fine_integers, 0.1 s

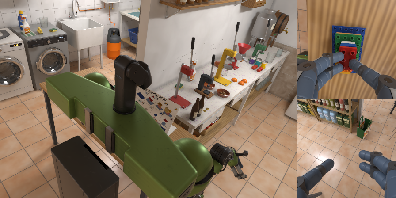R 576 -305 389, 40 -59 -70, -84 -54 -2, 43, tips 0 -30 145, 12 30 146, -12 30 146. L 486 706 118, -1 -1 -100, 100 7 -1, 9, tips 0 13 145, 12 -13 147, -12 -13 147. Base. Camera -315 -373 1259, 63 52 -58, 70 -71 12
57581,-30525,38886,22878,-12632,9721,4286,0,-3034,14501,1152,2959,14647,-1151,2965,14636,48622,70561,11811,21376,23010,-285,877,0,1319,14451,1152,-1284,14675,-1152,-1252,14698,0,0,0

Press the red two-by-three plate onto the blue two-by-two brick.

57551,-30561,38890,22880,-12633,9719,4272,0,-3060,14506,1151,2999,14639,-1152,2975,14630,48574,70672,10094,21222,22840,-586,0,0,-666,13456,1152,418,13940,-1152,449,13959,-10,-6,-1
